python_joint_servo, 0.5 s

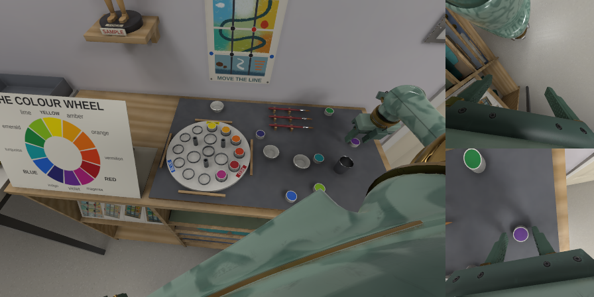R joints -24 50 35 83 82 -91 -148, 249 -662 861, 14 -9 -99, -54 -84 0, 50. L joints -24 14 -5 108 36 -86 43, 223 275 705, 10 -2 -99, -16 99 -4, 110. Torso joints 401. Base. Head -30 55. Camera 108 -36 1427, 50 -29 -82, -50 -87 0
right.servo_j([-0.422, 0.865, 0.617, 1.452, 1.430, -1.595, -2.582])
right.gripper.move(0.050)
left.servo_j([-0.419, 0.249, -0.081, 1.878, 0.621, -1.494, 0.750])
left.gripper.move(0.110)
torso.move(0.401)
base.move(0.000, 0.000, 0.000)
head.move(-0.525, 0.961)

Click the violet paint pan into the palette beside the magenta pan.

right.servo_j([-0.411, 0.856, 0.602, 1.435, 1.411, -1.572, -2.600])
head.move(-0.523, 0.961)
